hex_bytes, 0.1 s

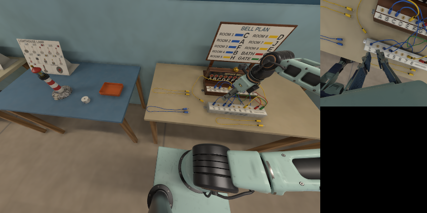R 408 513 404, -7 98 17, 89 -2 45, 22. Base. Camera 687, 0 84 55, 100 0 0

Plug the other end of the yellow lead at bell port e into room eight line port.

87C75E8007F66AF727D76800800800
